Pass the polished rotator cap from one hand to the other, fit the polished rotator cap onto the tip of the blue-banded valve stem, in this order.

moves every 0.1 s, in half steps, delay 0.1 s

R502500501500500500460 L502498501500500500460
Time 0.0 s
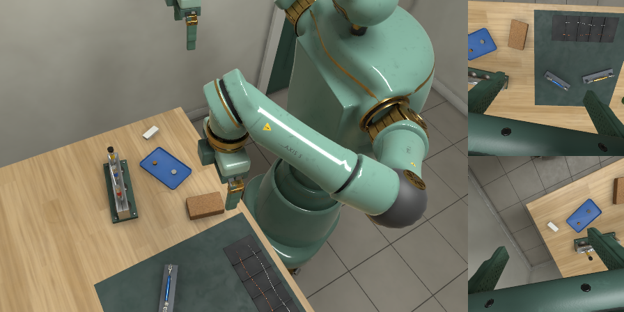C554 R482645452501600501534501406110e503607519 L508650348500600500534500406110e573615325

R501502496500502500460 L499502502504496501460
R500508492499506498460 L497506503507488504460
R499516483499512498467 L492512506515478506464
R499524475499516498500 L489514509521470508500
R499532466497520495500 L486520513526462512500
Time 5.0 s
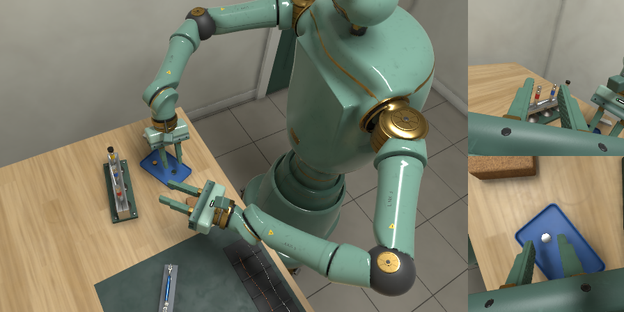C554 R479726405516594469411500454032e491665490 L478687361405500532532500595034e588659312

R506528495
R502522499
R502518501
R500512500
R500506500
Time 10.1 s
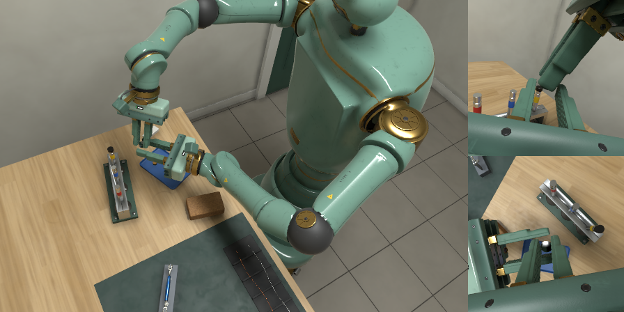C554 R460689395492594467403500524015e491645480 L458692395403500524524500597028e555664331

L502498501500500500494
hold
L502500501500500500494
hold
L500500500500500500495
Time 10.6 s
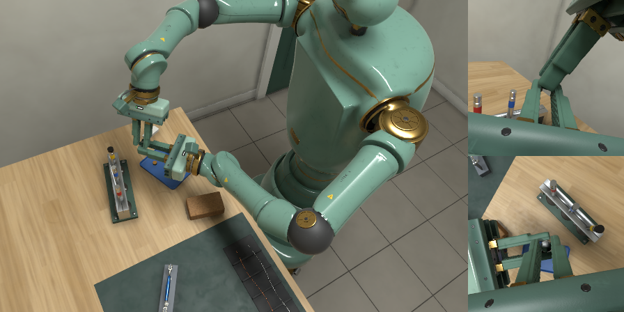C554 R460690395492594467403500524015e491645480 L458692395403500524524500597015e555664331

L502498501500500500504
L502498501
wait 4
R500498500500502500529
hold
hold
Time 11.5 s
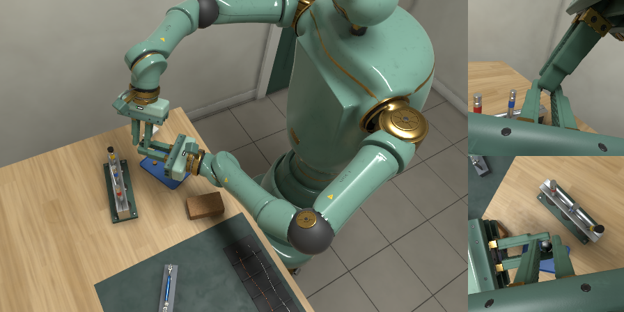C554 R460689395492594467403500525044e491645480 L458692395403500524524500597015e555664331

hold
R503490505
R505474512
R507456527 L496498499500498500500
R513440543 L485500494500492500500
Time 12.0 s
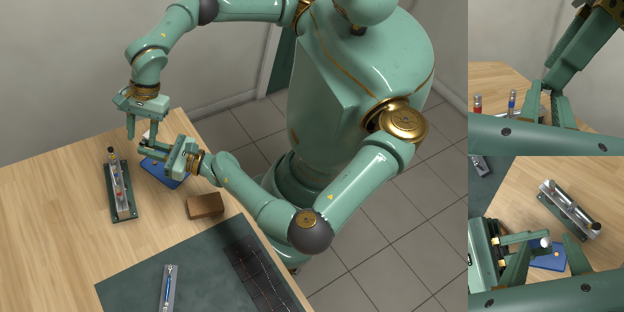C554 R461684397492594467403500525044e491642483 L458692395403500524524500597015e555664331

R514438558 L472500488500486500500e480496517
R517446570 L461502483500482500500e474496526
R519462570500498500500 L451504475498476499500
R517474565 L440508470498468499500
R514484552 L444516471500466500500
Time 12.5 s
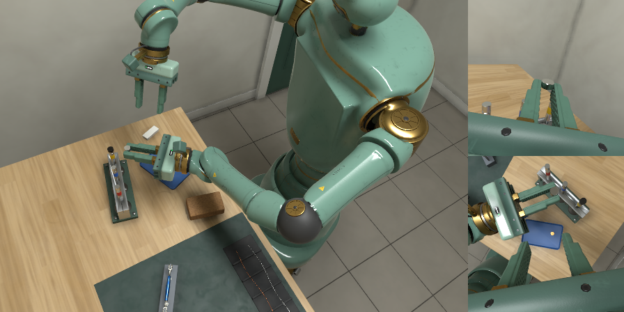C554 R465672414491594466403500524044e489636501 L446693390400500505505500600015e548665339

R510492538 L459528478500470500500e469518551
R507496525 L477532485501476498500
R505498512 L492528491501482498500
L501522496500490500500
L502514499
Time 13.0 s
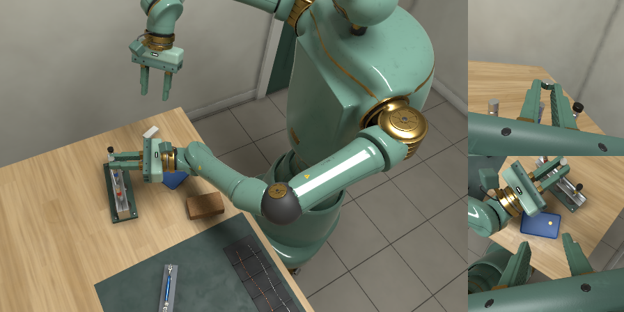C554 R466671420492594467403500524044e490636506 L440700386401500486486500599015e543670349

L500506500
hold
L502500501
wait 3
L502500501
L502504501
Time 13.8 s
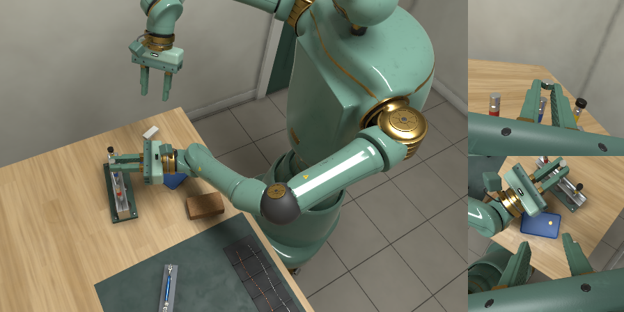C554 R466671420492594467403500524044e490636506 L440701386401500486486500599015e543671349

L500510500
L500514500
L502516501
L502514501
L502510501
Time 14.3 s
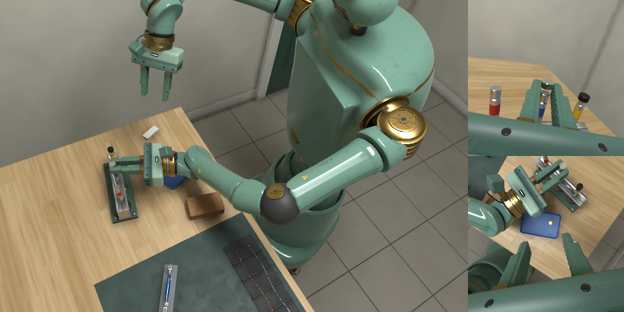C554 R466671420492594467403500524044e490636506 L440705386401500486486500599015e543673350

L500508500
L501506498
L502504501
hold
hold
